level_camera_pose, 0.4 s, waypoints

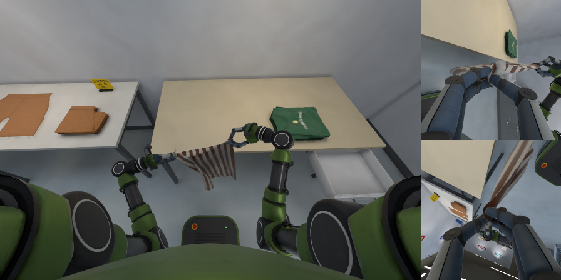R 102 608 381, -69 72 9, 35 43 -83, 0, tips 0 -9 144, 12 -1 145, -12 3 146. L -185 688 341, 76 47 46, 56 -82 -9, 0, tips 0 5 141, 12 -7 145, -12 -5 143. Base. Head 0 57. Camera 1714, 0 84 54, 100 0 0
R526652345431572509535543417000t500500500i500500500m500500500 L454672335576547546556418491000t500500500i500500500m500500500 B500500500 E500500

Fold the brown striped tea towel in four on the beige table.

R525648344437575522533551421000t500528483i500481488m500477487 L462688335575548545557418492000t500479487i500517491m500516492 B499500500 E499500
